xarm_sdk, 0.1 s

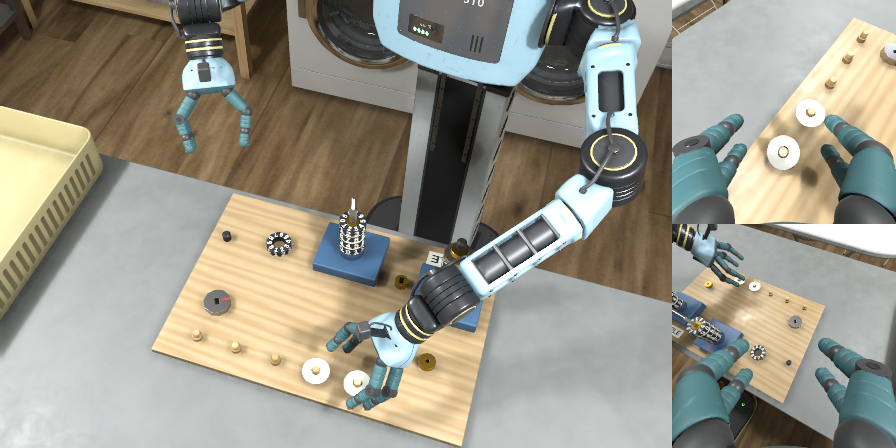R 483 -263 249, 54 38 -76, 57 -82 0, 71, tips 19 -44 131, 19 44 131, -19 44 131, -19 -44 131. L 681 82 68, 46 -47 -75, -72 -70 0, 84, tips 19 50 131, 19 -50 131, -19 -51 131, -19 51 131. Camera 1116 266 1111, -53 -26 -81, -44 90 0
right.set_servo_cartesian([482.9, -263.1, 249.4, 179.9, -41.0, 35.1])
right.set_gripper_position(542)
right.move_thumb(18.6, -43.8, 130.9)
right.move_index(18.6, 43.6, 131.3)
right.move_middle(-18.6, 43.8, 131.4)
right.move_ring(-18.6, -44.0, 130.7)
left.set_servo_cartesian([681.3, 81.9, 68.2, -179.8, -41.0, -46.1])
left.set_gripper_position(639)
left.move_thumb(18.6, 50.1, 131.3)
left.move_index(18.6, -50.1, 131.2)
left.move_middle(-18.6, -50.5, 131.3)
left.move_ring(-18.6, 50.5, 131.2)

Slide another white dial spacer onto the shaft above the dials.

right.set_servo_cartesian([483.3, -263.0, 249.3, 179.9, -40.9, 35.1])
right.set_gripper_position(545)
right.move_thumb(18.6, -44.0, 130.9)
right.move_index(18.6, 43.9, 131.3)
right.move_middle(-18.6, 43.7, 131.5)
right.move_ring(-18.6, -44.0, 130.4)
left.set_servo_cartesian([681.0, 82.6, 62.3, -179.7, -41.0, -46.0])
left.set_gripper_position(641)
left.move_thumb(18.6, 50.2, 131.3)
left.move_index(18.6, -51.0, 131.1)
left.move_middle(-18.6, -51.0, 131.4)
left.move_ring(-18.6, 50.4, 131.2)
